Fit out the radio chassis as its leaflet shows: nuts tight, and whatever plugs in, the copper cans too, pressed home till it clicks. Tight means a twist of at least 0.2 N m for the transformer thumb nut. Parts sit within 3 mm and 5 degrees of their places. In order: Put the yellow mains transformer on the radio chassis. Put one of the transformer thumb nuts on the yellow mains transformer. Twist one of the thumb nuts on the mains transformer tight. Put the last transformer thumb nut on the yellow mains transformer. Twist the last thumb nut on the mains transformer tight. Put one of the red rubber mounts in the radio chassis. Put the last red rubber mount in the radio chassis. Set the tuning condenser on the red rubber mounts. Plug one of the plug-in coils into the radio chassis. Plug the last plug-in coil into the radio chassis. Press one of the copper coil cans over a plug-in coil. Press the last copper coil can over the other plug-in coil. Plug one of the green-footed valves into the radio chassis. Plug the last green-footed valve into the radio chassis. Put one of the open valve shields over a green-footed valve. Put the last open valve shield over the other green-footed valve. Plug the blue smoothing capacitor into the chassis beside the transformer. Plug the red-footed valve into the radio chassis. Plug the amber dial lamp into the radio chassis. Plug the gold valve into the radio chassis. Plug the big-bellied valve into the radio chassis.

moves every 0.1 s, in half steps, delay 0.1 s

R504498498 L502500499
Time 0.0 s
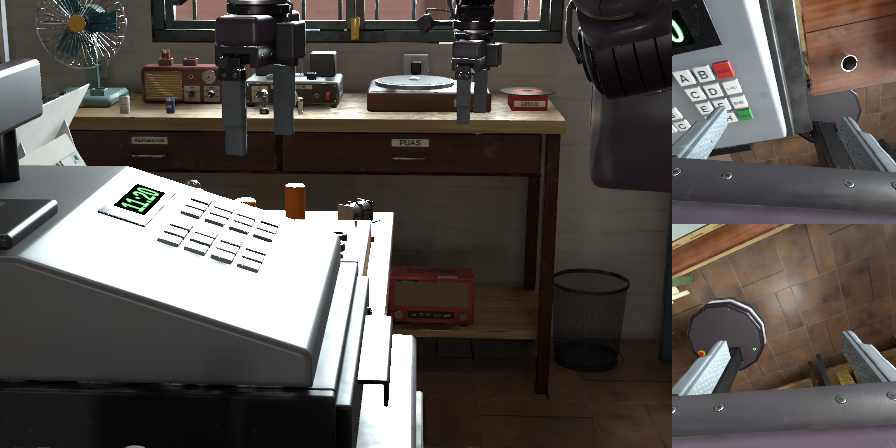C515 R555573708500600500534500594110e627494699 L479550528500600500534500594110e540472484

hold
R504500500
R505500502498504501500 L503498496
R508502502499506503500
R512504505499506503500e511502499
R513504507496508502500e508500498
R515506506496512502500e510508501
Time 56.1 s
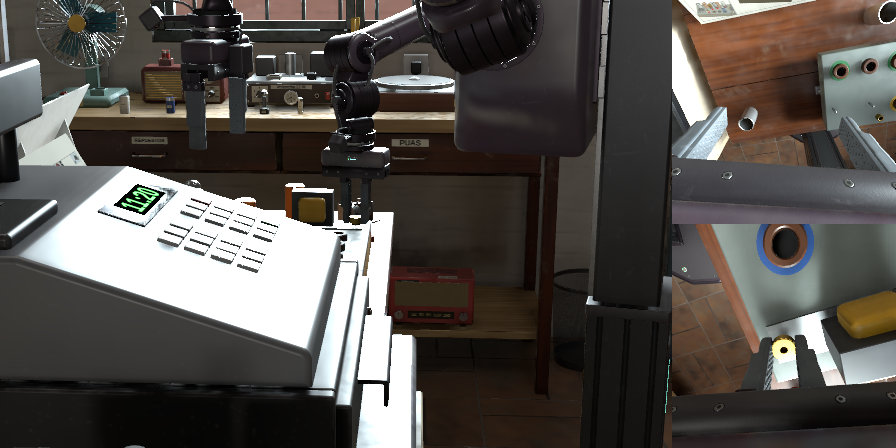C515 R506620717500600500407500537020e559526761 L460562601500600500532500595110e504473542

R500498500500608500500
R500498500500608500500
R501498502500608500500e500502500
R501498502502608499500
R501498502502610499500
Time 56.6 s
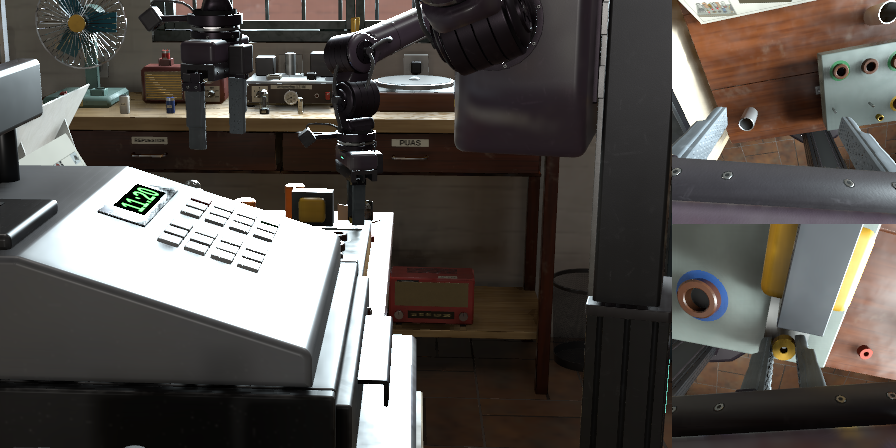C515 R506620717500600500485500599020e559527761 L460563601500600500532500595110e504473542

R501498502502602499515
R501498502500562500511
R501498502500522500500
hold
hold
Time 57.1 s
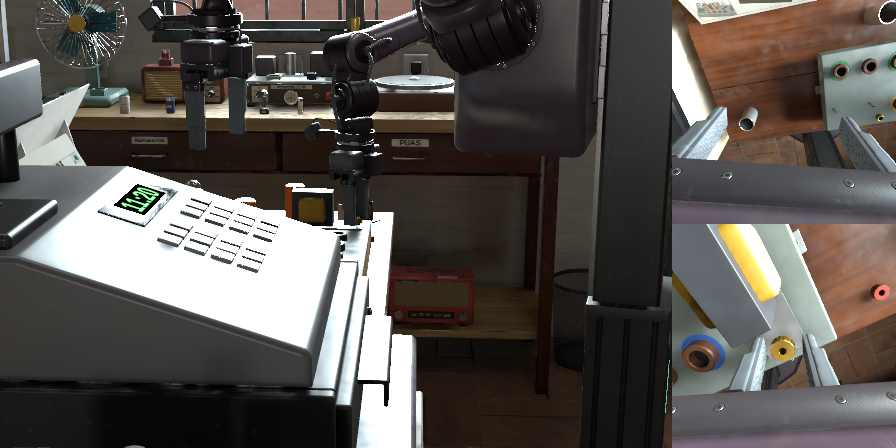C515 R505620717500600500544500590035e560529761 L460562601500600500532500595110e504473542

hold
hold
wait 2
R502500499501452502500e496492500
R502500499501406502500
R502498499500394500500
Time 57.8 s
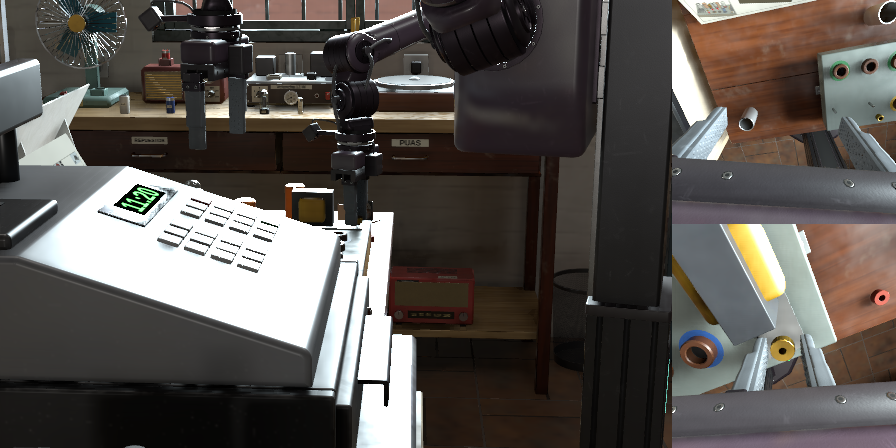C515 R506620717500600500530500595031e560528761 L460563601500600500532500595110e504473542

R502498499500392500500
R502498499498390501500e495492498
R502498499498392501500
R502498499500392500500
R502500499500392500500e490490499
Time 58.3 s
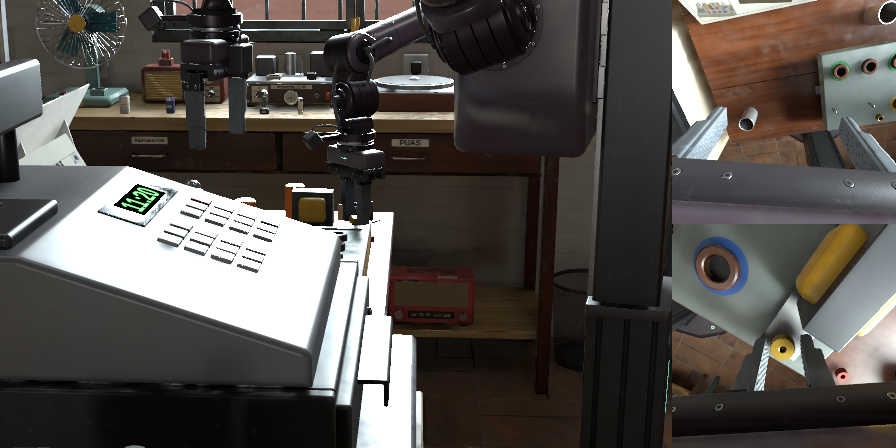C515 R505620717500600500433500574031e559526761 L460562601500600500532500595110e504473542

R502498499499392503500
R502498499499392503500
R502498499500392500500
R500498500500392500500e489490497
R502498499501390502500
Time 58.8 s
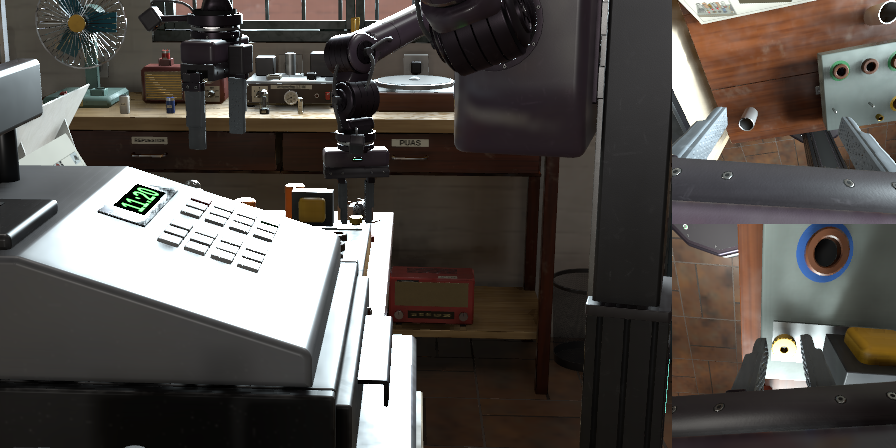C515 R506620717500600500402500479031e558525761 L460562601500600500532500595110e504473542

R501500497499390503500
R502500499498392501500e495490498
R503498501500392500500
R502498499500392500500
R504500498500392500500
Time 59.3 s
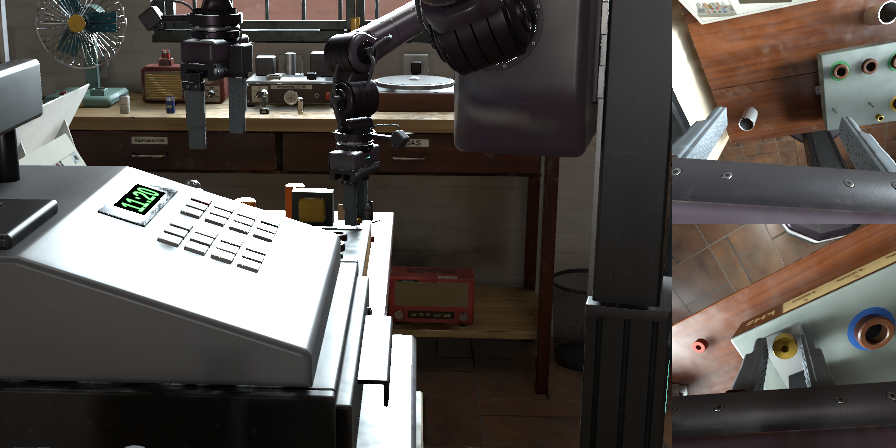C515 R505620717500600500470500405031e557522761 L460562601500600500532500595110e504473542

R501498497498392501500e495490498
R502498499498392501500
R502498499498392501500
R502498499498398501500e491490496
R502498499501438502500
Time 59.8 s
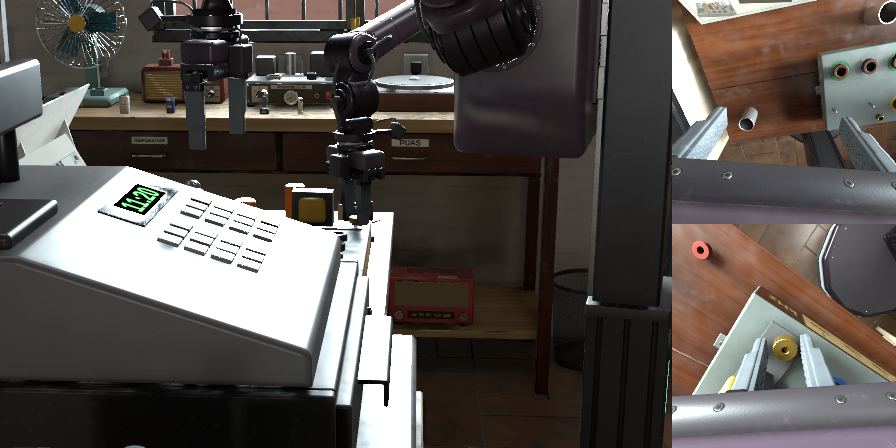C515 R506620717500600500567500426031e557520760 L460562601500600500532500595110e504473542

R502500499501480502500
hold
R502498499500500500478
hold
R502498499
hold
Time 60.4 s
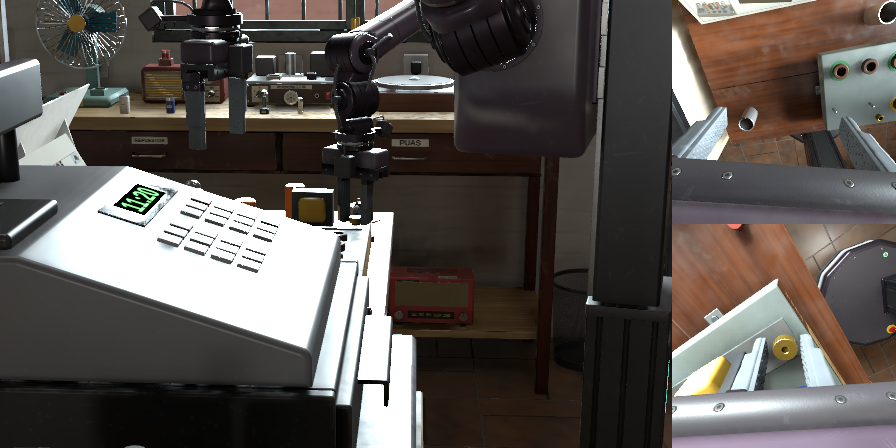C515 R505620717500600500585500448031e556519760 L460562601500600500532500595110e504473542

hold
hold
R500500500500508500500
R500500500500546500500
R500500500500588500500
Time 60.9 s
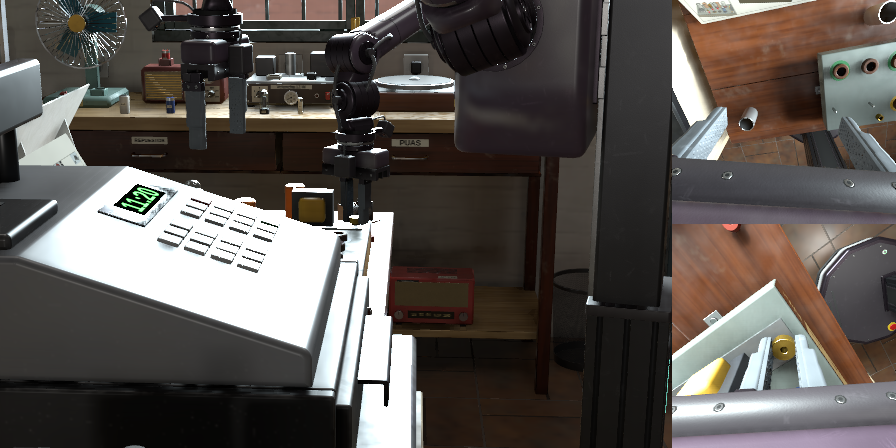C515 R506620717500600500581500441021e556519760 L460562601500600500532500595110e504473542

R500498500502606499500e495506498
R501498502502610499500
R501498502500608500500
R501498502500608500500
R501498502502610499500e497504499 Le497500504
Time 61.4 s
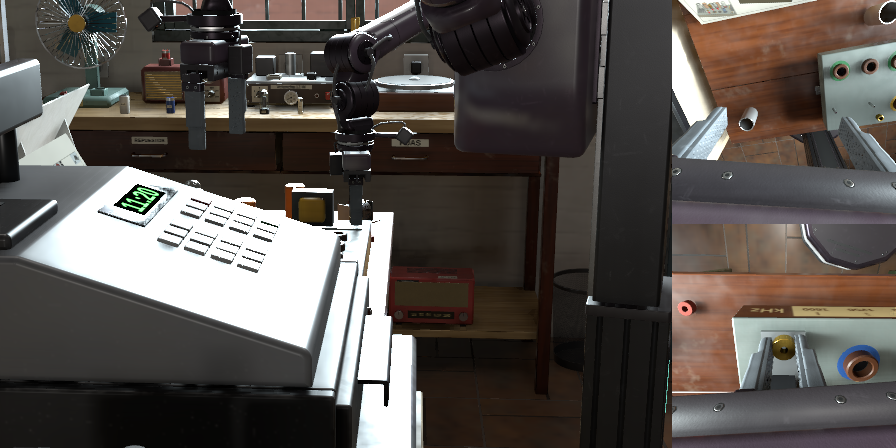C515 R506620717500600500494500400021e557522761 L460563601500600500532500595110e504473542

R501498502502610499500
R500498500502608499500
R501498502502608499500
R501498502502610499500e495506498
R501498502502610499500
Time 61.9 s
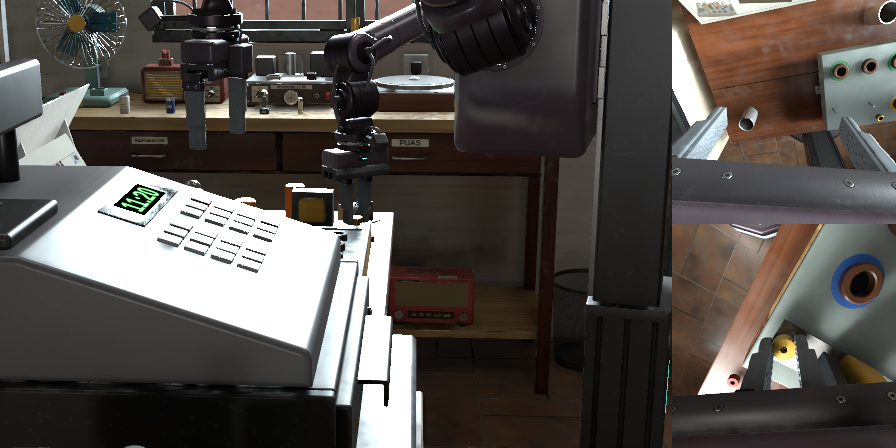C515 R506620717500600499410500456021e558524761 L460562601500600500532500595110e504473542

R500498500502608499500
R500498500502608499500e496504500
R500498500502608499500
R500498500502608499500
R500498500500610500500
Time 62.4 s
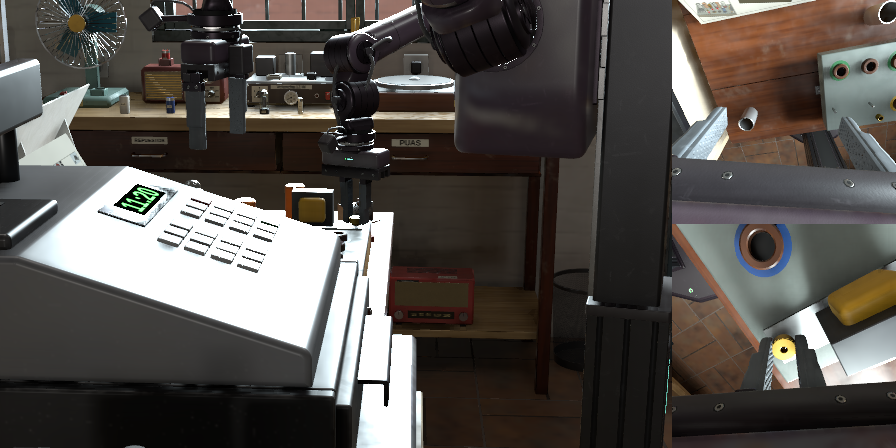C515 R506620717500600500417500555021e559526761 L460562601500600500532500595110e504473542

R500498500500610500500e500502500
R501498502502608499500
R501498502502608499500
R501498502501610502500
R501498502503602501514e497504499
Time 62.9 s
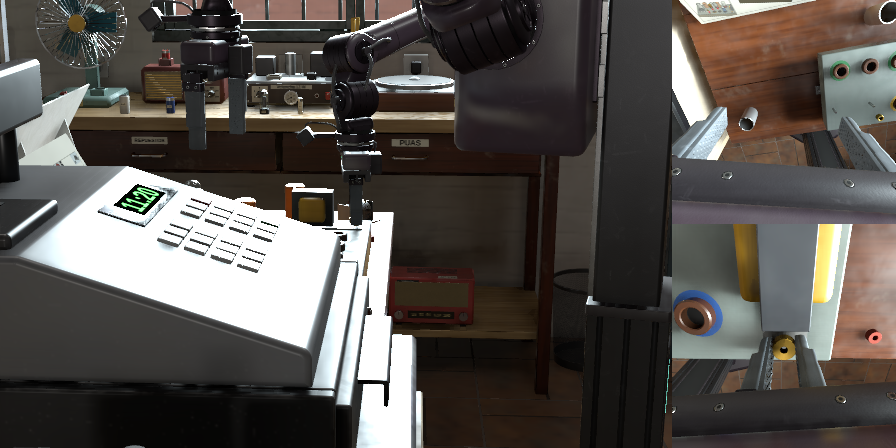C515 R506620717500600500506500600020e559528761 L460563601500600500532500595110e504472542

R501498502502562499510
R501498502500520500500
hold
hold
hold
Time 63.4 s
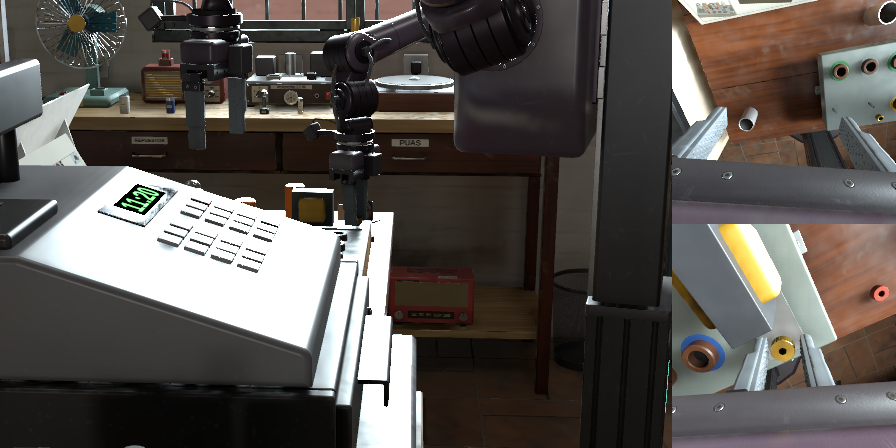C515 R505620717500600500543500590030e560528761 L460562601500600500532500595110e504473542

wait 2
R502498499500458500500
R502498499500416500500
R502500499498404501500
R502500499498402501500e492490498
R502498499501402502500
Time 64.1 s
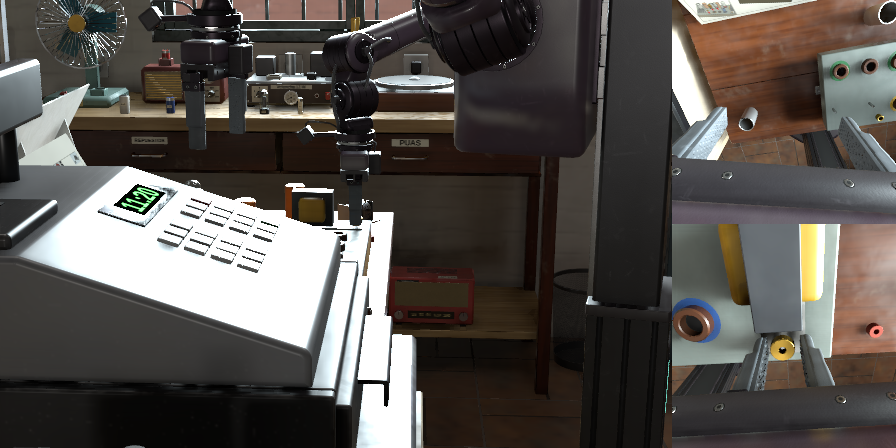C515 R505620717500600500494500600030e560528761 L460562601500600500532500595110e504473542

R502498499501402502500
R504500498500402500500
R502498499498402501500
R502498499498402501500e495490498
R502498499500402500500
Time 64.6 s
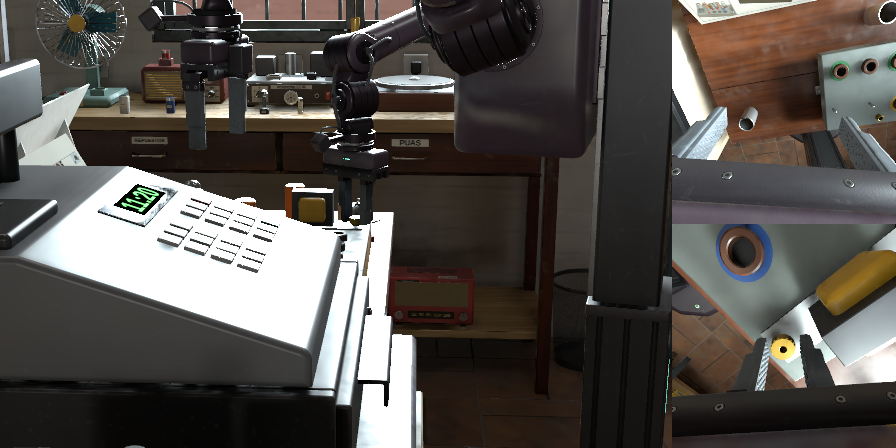C515 R505620717500600500416500554030e559526761 L460562601500600500532500595110e504473542

R502498499500402500500
R502500499500402500500
R502500499499402503500e495490498
R502498499499402503500
R502498499500402500500
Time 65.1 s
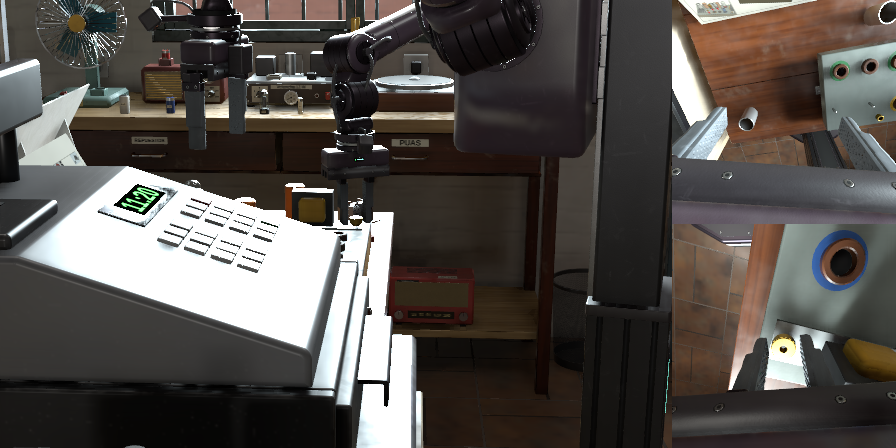C515 R505620717500600500407500463030e558524761 L460562601500600500532500595110e504473542

R502500499500408500500
R502498499500444500500
R502498499500482500500
hold
R502500499500500500478
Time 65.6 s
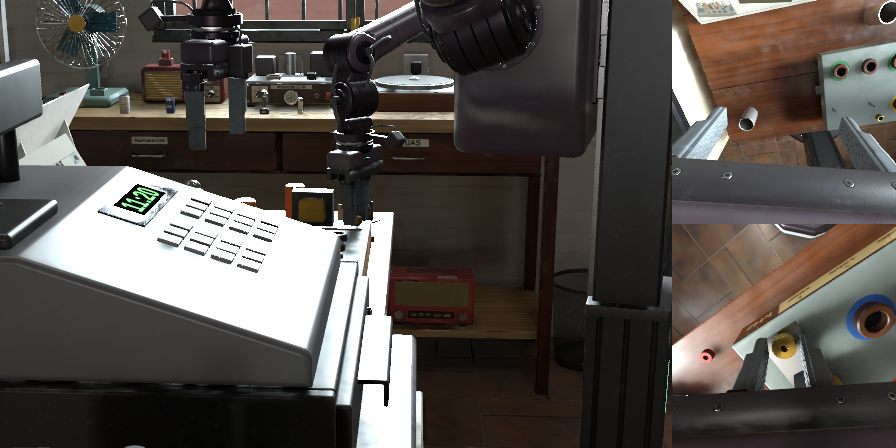C515 R505620717500600500447500415030e557523761 L460563601500600500532500595110e504473542

hold
hold
hold
hold
hold
R502498499500506500500
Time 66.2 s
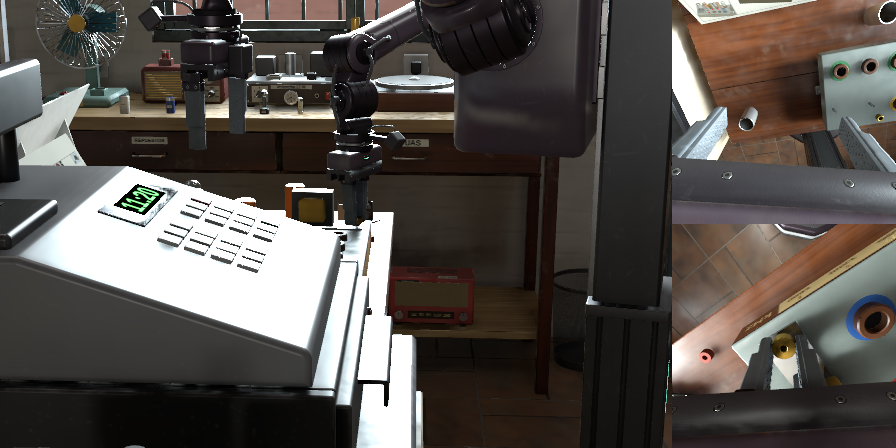C515 R505620717500600500447500415021e557523761 L460562601500600500532500595110e504473542

R502498499500542500500
R502498499500580500500e500500500 Le496500505
R502498499500596500500
R502498499502598499500
R502498499502598499500
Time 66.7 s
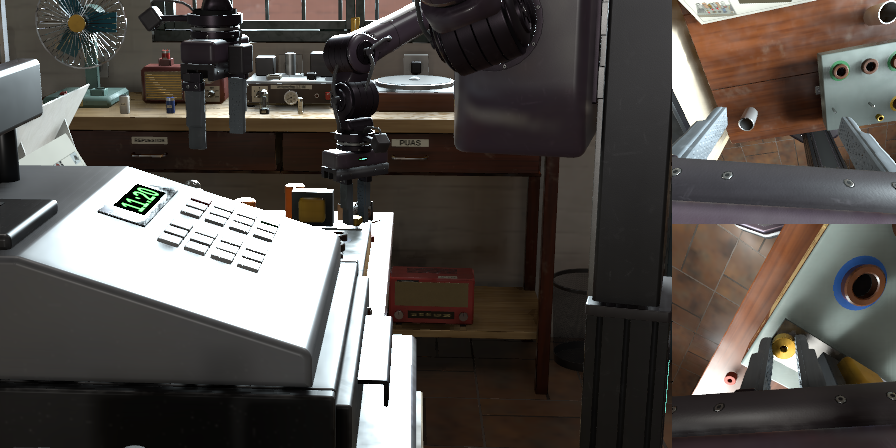C515 R505620717500600500413500451021e558524761 L460562601500600500532500595110e504473542

R502498499502598499500
R502498499502598499500e496502500
R502498499500598500500
R500498500500598500500
R500498500500598500500
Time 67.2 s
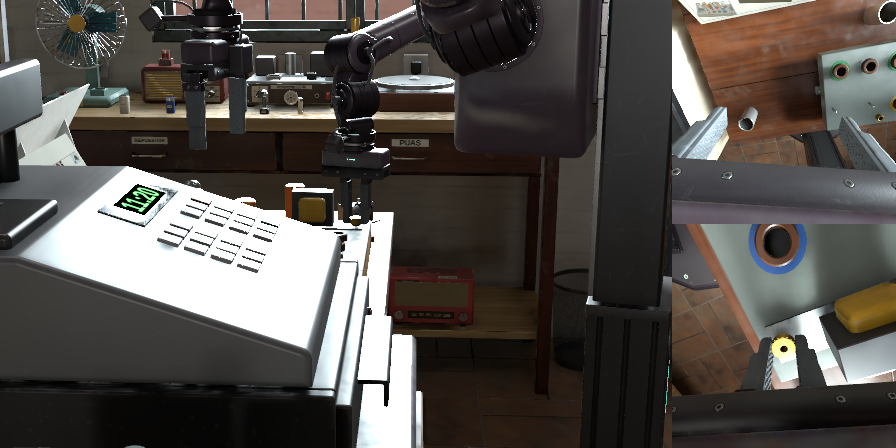C515 R506620717500600500409500542021e559526761 L460563601500600500532500595110e504473542

R500498500500600500500e494502497
R500498500502600499500
R498498501502598499500
R498498501500598500500
R498498501501598502500
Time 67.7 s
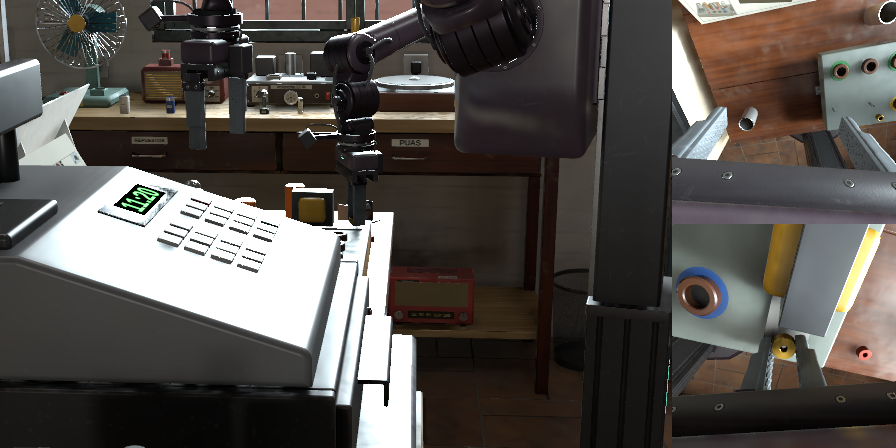C515 R506620717501600500482500598021e559527761 L460562601500600500532500595110e504473542

R498498501501592502514e496502497
R499498503501556502510
R499498503501520502500
hold
hold
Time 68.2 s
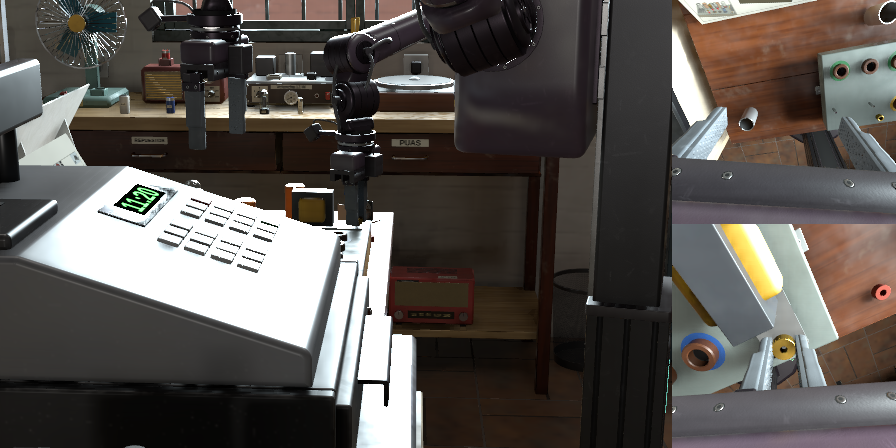C515 R505620717500600500544500590027e560528761 L460563601500600500532500595110e504473542

R502498499500498500500
hold
hold
R504498498500454500500
R502498499500408500500
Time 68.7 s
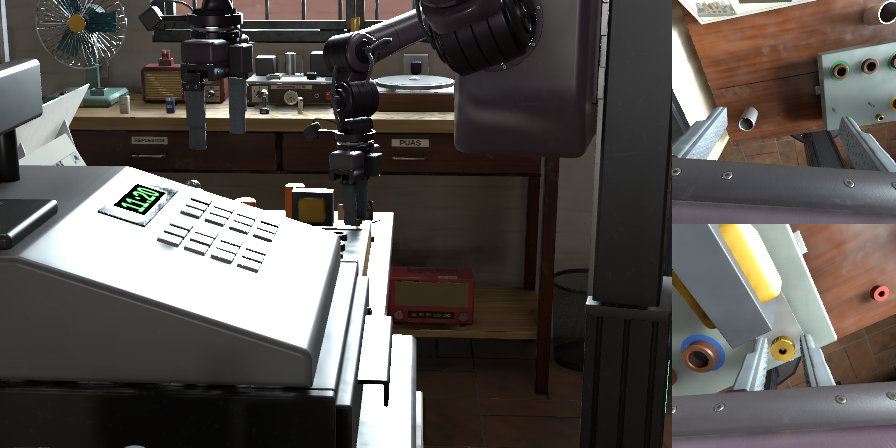C515 R505620717500600500543500590031e560528761 L460562601500600500532500595110e504473542

R502500499500394500500
R502500499498394501500e496488500
R502498499498394501500
R502498499500394500500
R504498498500392500500
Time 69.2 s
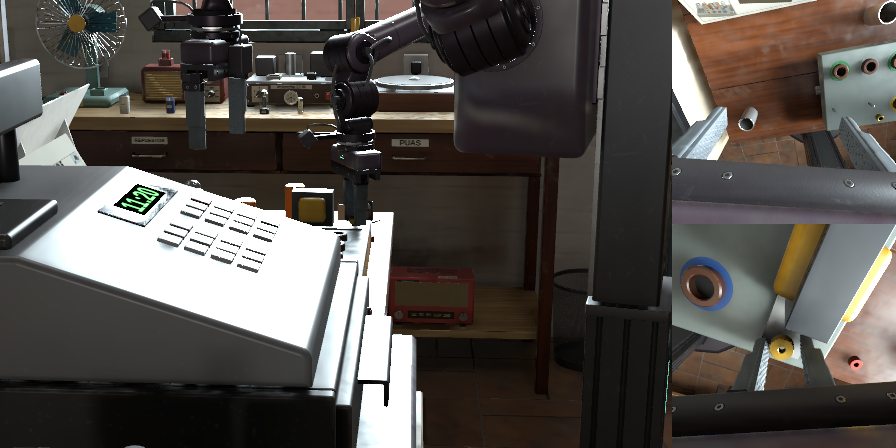C515 R505620717500600500451500587031e559526761 L460563601500600500532500595110e504473542

R502498499499394503500
R502500499499394503500e495488498
R502500499500394500500
R502498499500392500500
R502498499500392500500
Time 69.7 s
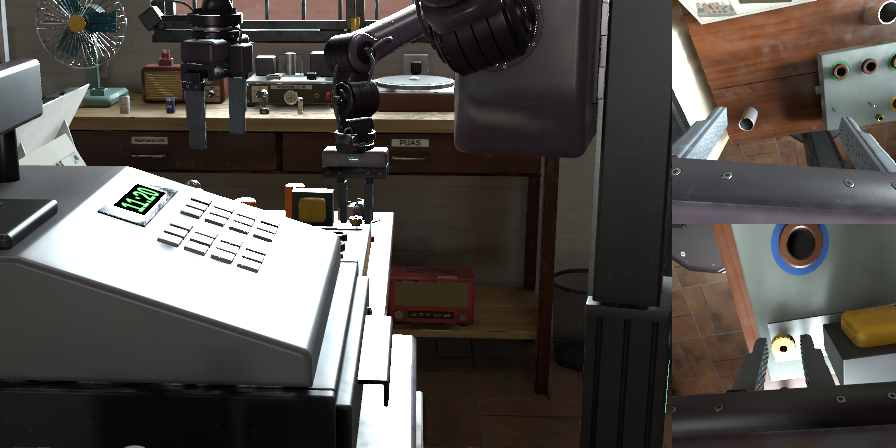C515 R505620717500600500400500503031e558524761 L460562601500600500532500595110e504473542

R502498499498394501500
R502498499498402501500e495490498
R502498499501440502500
R502498499501478502500
R502500499
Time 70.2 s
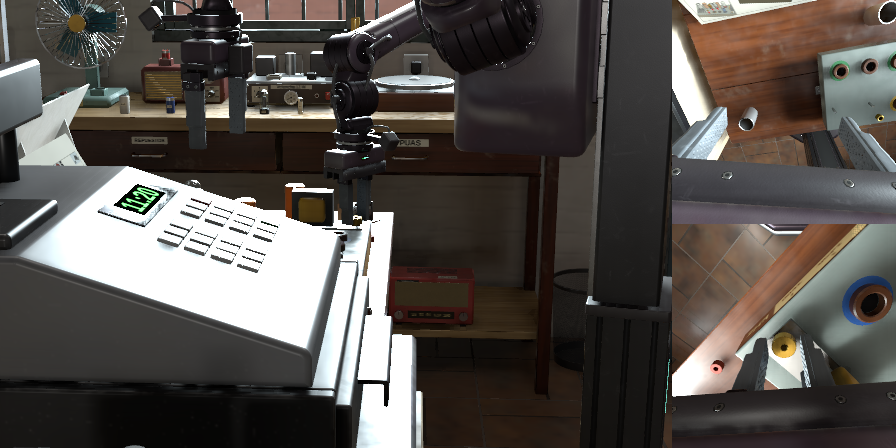C515 R505620717500600500434500425031e558523761 L460562601500600500532500595110e504473542

R502500499500502500478
hold
R502498499
hold
hold
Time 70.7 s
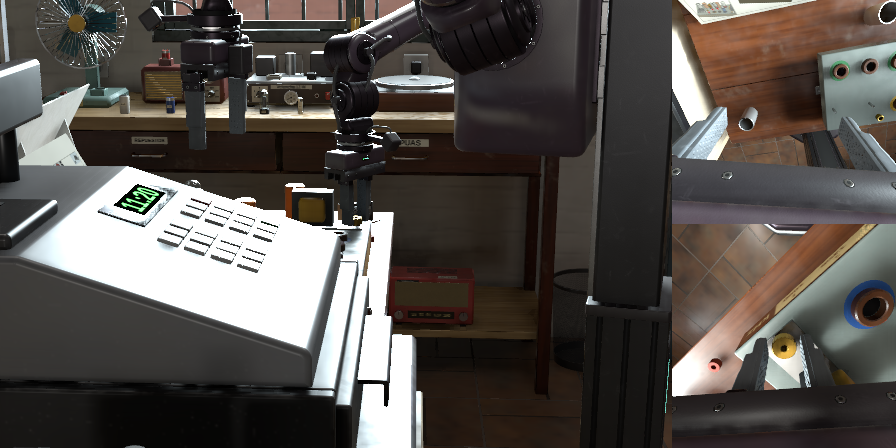C515 R505620717500600500435500424029e558523761 L460563601500600500532500595110e504473542

hold
R502498499500508500500
R502498499500546500500
R502498499500586500500
R502498499502604499500
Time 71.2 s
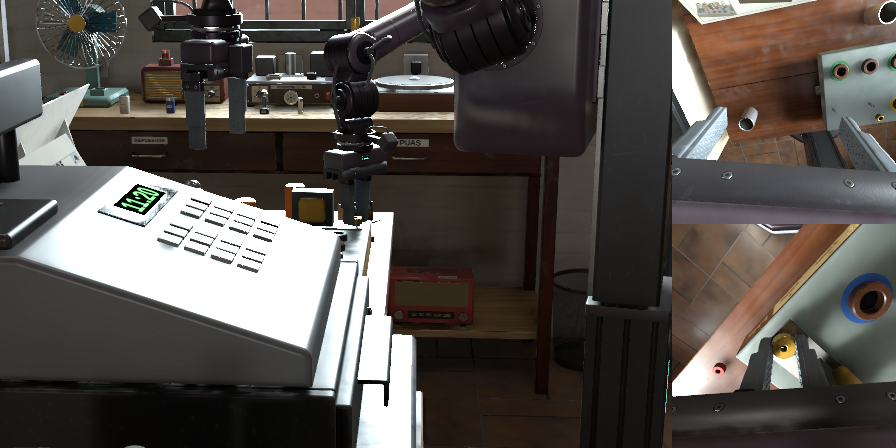C515 R505620717500600500424500435022e558523761 L460562601500600500532500595110e504473542

R502498499502608499500e496504500
R502498499500610500500
R502498499502608499500
R502498499501608497500e496504500
R500498500500608500500
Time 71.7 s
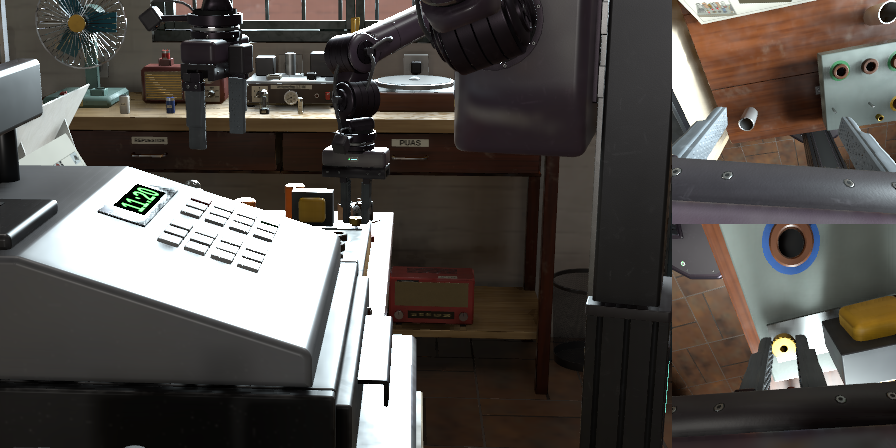C515 R506620717500600500405500532022e559526761 L460562601500600500532500595110e504473542

R500498500500608500500
R500498500500610500500
R500498500500612500500e497502499
R500498500502612499500
R500498500502610499500
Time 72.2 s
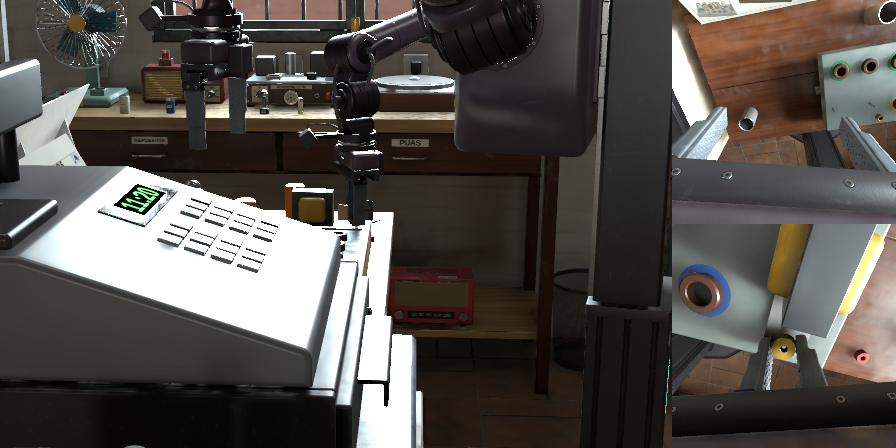C515 R506620717500600500480500598022e560527761 L460563601500600500532500595110e504473542

R501498502500602500500
R501498502500564500500
R503498501500524500500
hold
hold
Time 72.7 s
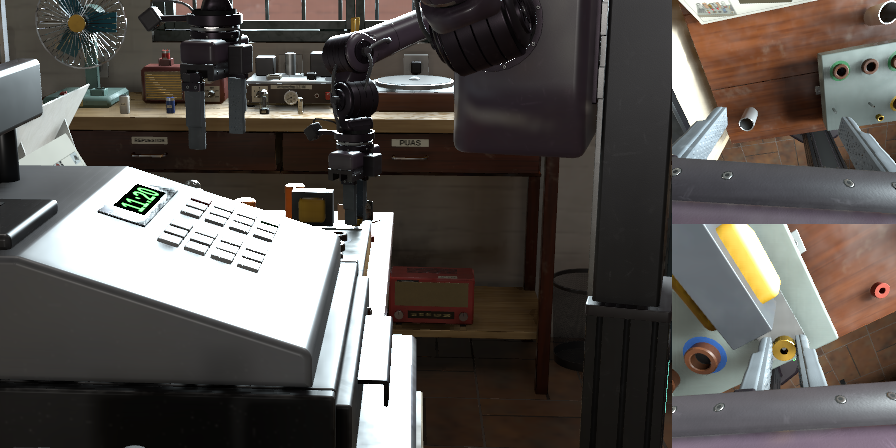C515 R505620717500600500547500588022e560529761 L460562601500600500532500595110e504473542

R503498501500500500514
R503498501500500500509
hold
hold
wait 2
R504496498
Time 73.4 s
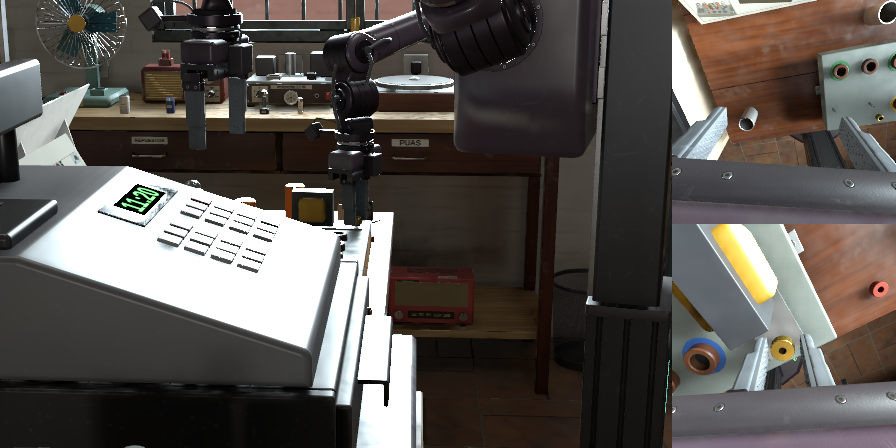C515 R505620717500600500547500588031e560529761 L460562601500600500532500595110e504473542

R501480497e496484500
R498458496e493474499
R492438493500492500500e490460499 Le496500505
R483426489500482500509e477448492
R461426483500474500500e456434483
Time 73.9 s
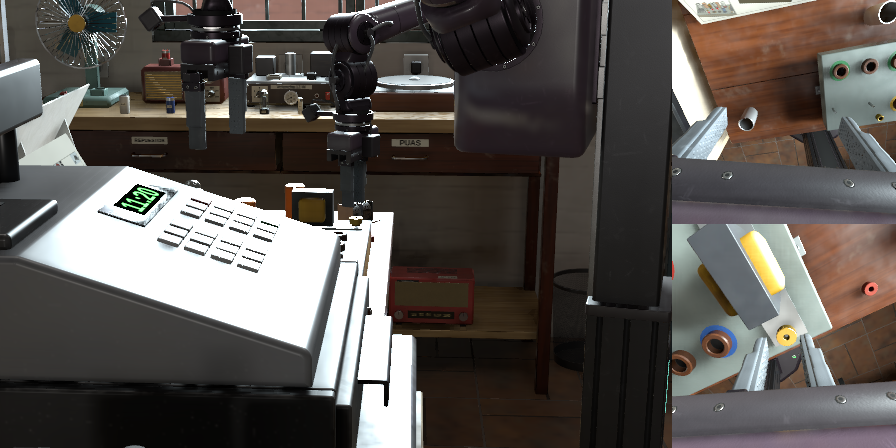C515 R504610716500600500543500590031e560523761 L460562601500600500532500595110e504473542

R438438475500470500500e435438472
R419462469500468500500e418460463
R410488465500468500500
R408510466500468500500
R410522465500468500500
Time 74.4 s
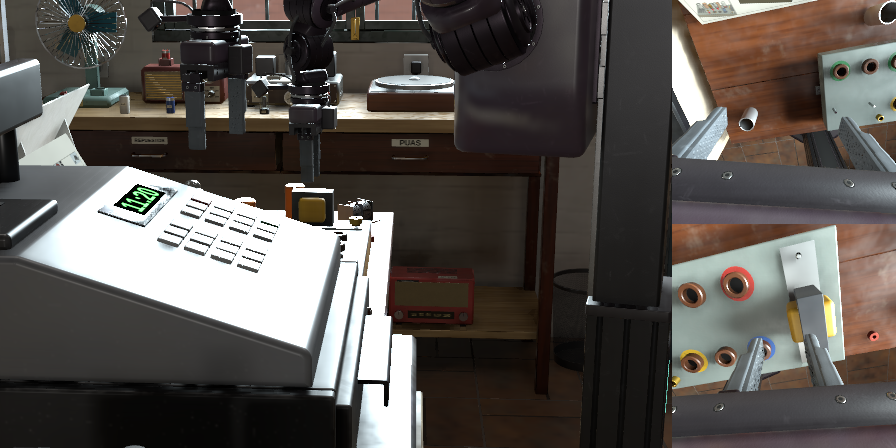C515 R484599709500600500515500599040e542510753 L460563601500600500532500595110e504473542

R413528466499468503500
R414530467499466503500e427508437
R414534467501466502500e426512427
R414538467501468502500e430522422
R416544468499468503500e436526416
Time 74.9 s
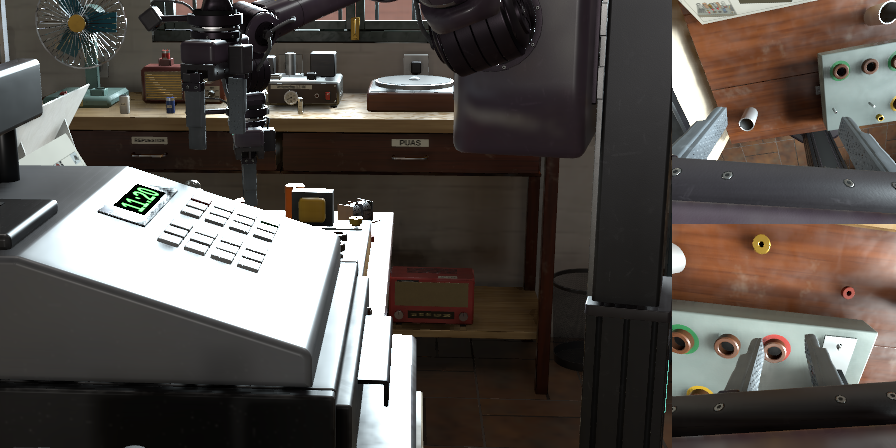C515 R458608699501600500483500599040e520513736 L460562601500600500532500595110e504473542

R421548473499468503500
R433552477501470502500
R446554481501476502500
R466550489501484502500
R486542496501492502500
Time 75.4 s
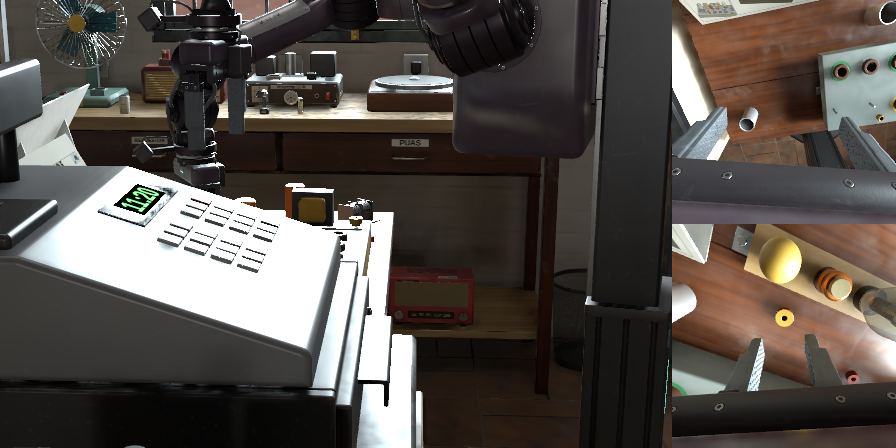C515 R439622691501600500457500590040e506522713 L460563601500600500532500595110e504473542

R498524501
hold
hold
hold
hold
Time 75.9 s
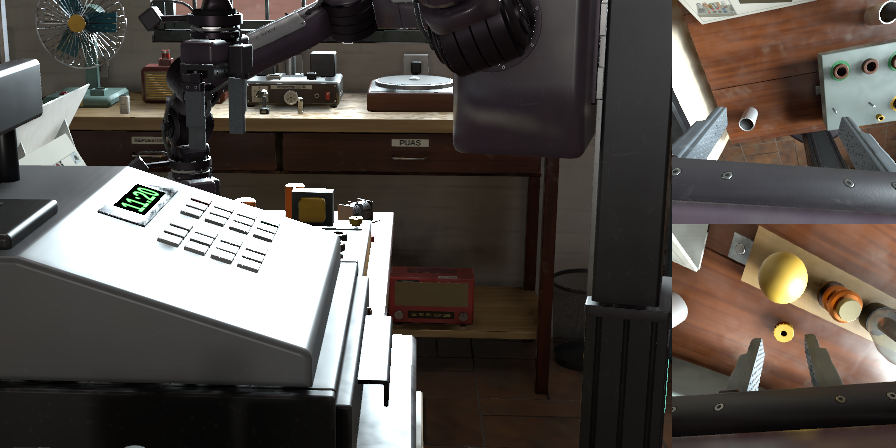C515 R437626691500600501455500589040e505527708 L460563601500600500533500595110e504473542

hold
R506500503
R507500505
hold
hold
hold
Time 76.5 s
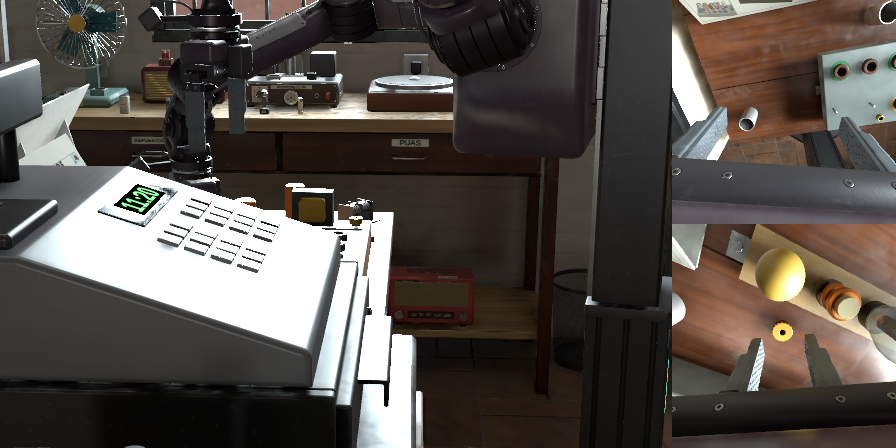C515 R438626691500600501455500590040e505527709 L460563601500600500532500595110e504473541

R504514500
R504530500
R504536500498500501500
R503534501
R503526501
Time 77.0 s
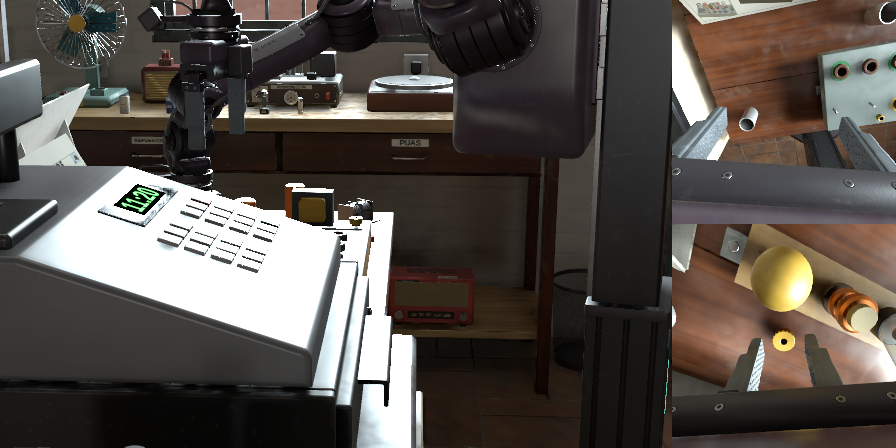C515 R438633691500600500456500590040e505531707 L460563601500600500532500595110e504473541

R504516500
R504506503
R504502503
hold
R504498500500500500469
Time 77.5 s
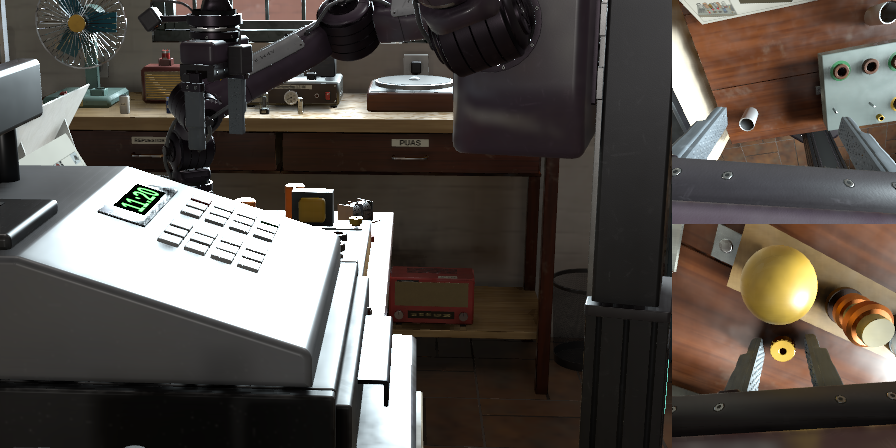C515 R437637691500600500455500589040e504534706 L460563601500600500532500595110e504473541

hold
R505498502
hold
hold
hold
R505494502
